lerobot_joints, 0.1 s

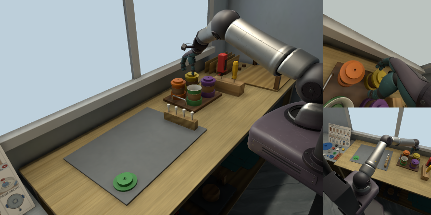R joints -6 70 -44 51 -112 -40 140, 796 -116 164, 0 0 -100, 100 -5 0, 73, tips 15 3 125, 23 91 125, 6 91 125, -10 41 63, -22 39 57. Torso joints 731. Base. Camera -215 655 645, 76 -43 -49, -52 -85 -5
{"j1.pos": -5.8, "j2.pos": 70.4, "j3.pos": -43.6, "j4.pos": 51.1, "j5.pos": -112.3, "j6.pos": -39.5, "j7.pos": 139.5, "grip.pos": 76, "thumb_x.pos": 15.0, "thumb_y.pos": 2.8, "thumb_z.pos": 124.6, "index_x.pos": 23.3, "index_y.pos": 90.8, "index_z.pos": 125.3, "middle_x.pos": 6.3, "middle_y.pos": 91.1, "middle_z.pos": 125.2, "ring_x.pos": -10.3, "ring_y.pos": 40.9, "ring_z.pos": 62.7, "little_x.pos": -21.8, "little_y.pos": 39.5, "little_z.pos": 57.2, "t1.pos": 731.2, "forward.pos": 0.0, "left.pos": 0.0, "turn_left.pos": 0.0}

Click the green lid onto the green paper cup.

{"j1.pos": -13.0, "j2.pos": 62.3, "j3.pos": -40.1, "j4.pos": 66.4, "j5.pos": -109.3, "j6.pos": -35.4, "j7.pos": 128.3, "grip.pos": 75, "thumb_x.pos": 14.9, "thumb_y.pos": 2.8, "thumb_z.pos": 124.7, "index_x.pos": 23.2, "index_y.pos": 91.0, "index_z.pos": 125.5, "middle_x.pos": 6.3, "middle_y.pos": 90.6, "middle_z.pos": 125.2, "ring_x.pos": -10.3, "ring_y.pos": 40.7, "ring_z.pos": 64.1, "little_x.pos": -20.8, "little_y.pos": 39.4, "little_z.pos": 59.1, "t1.pos": 731.2, "forward.pos": -0.1, "left.pos": -0.1, "turn_left.pos": 0.0}
